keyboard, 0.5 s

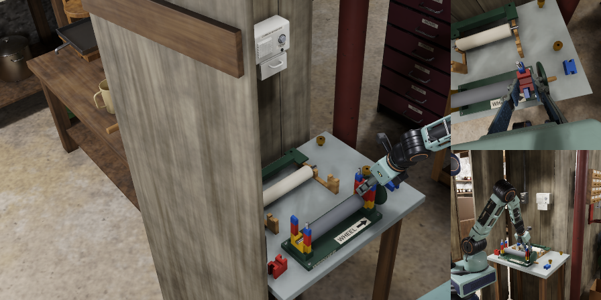R 324 1237 1221, -30 88 38, 80 1 60, 29. Base. Camera 2114, -5 65 75, 100 8 0

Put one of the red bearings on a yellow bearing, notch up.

> r1 w1 z14
